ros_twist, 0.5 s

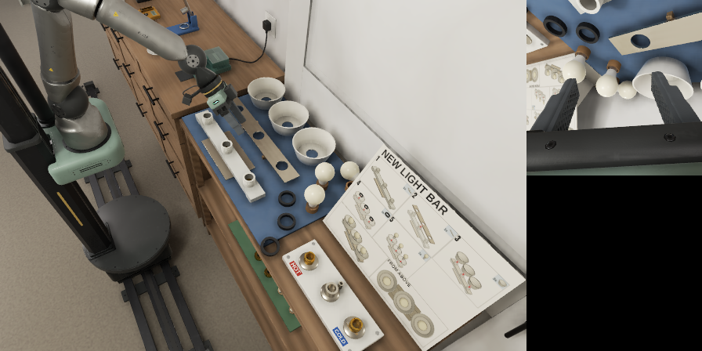R 468 -375 204, 35 -52 -78, 47 82 -33, 71. Base. Camera 150 -1098 953, 30 55 -78, 88 -47 1

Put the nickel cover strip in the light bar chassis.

twist: {linear: {x: 0.110, y: 0.118, z: -0.069}, angular: {x: -0.53, y: 1.13, z: 1.17}}
gripper: {position: 0.071}
cmd_vel: {linear: {x: 0.000, y: 0.000}, angular: {z: 0.000}}
